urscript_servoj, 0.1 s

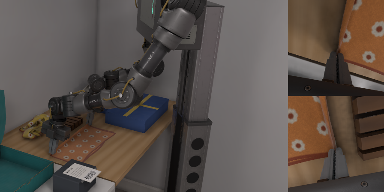R joints -13 3 -17 97 10 -75 -48, 338 -192 784, 14 2 -99, 81 -57 11, 2. L joints 25 -1 -39 55 -22 -66 -67, 518 62 784, 17 0 -99, -80 58 -14, 2. Torso joints 945. Base. Camera 516 1399 1560, -25 -90 -36, -97 24 7
servoj([-0.2271, 0.0521, -0.2882, 1.6946, 0.1682, -1.3166, -0.8341]) # right
rq_move(251) # right
servoj([0.4346, -0.0187, -0.6747, 0.9644, -0.3778, -1.1548, -1.1780]) # left
rq_move(251) # left
set_torso([0.945])
set_base([0.000, 0.000, 0.0000])

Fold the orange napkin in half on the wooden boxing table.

servoj([-0.2200, 0.0536, -0.2883, 1.6819, 0.1698, -1.3098, -0.8324]) # right
rq_move(255) # right
servoj([0.4426, -0.0223, -0.6843, 0.9438, -0.3675, -1.1378, -1.1801]) # left
rq_move(255) # left
set_base([0.000, 0.000, 0.0004])
